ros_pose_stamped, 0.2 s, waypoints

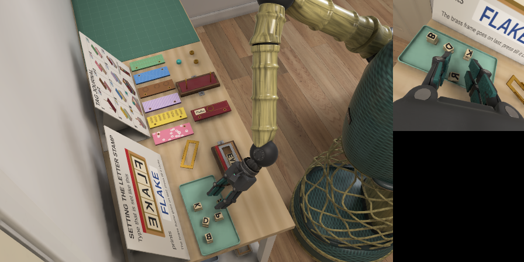R 645 319 68, 58 37 -72, 54 -84 1, 42. Camera 600 847 1203, 11 -57 -81, -99 -10 -6
pose: {position: {x: 0.6449, y: 0.3189, z: 0.0679}, orientation: {x: -0.891, y: -0.263, z: -0.357, w: 0.100}}
gripper: {position: 0.0420}

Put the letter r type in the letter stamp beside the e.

pose: {position: {x: 0.6454, y: 0.3202, z: 0.0645}, orientation: {x: -0.889, y: -0.267, z: -0.356, w: 0.104}}
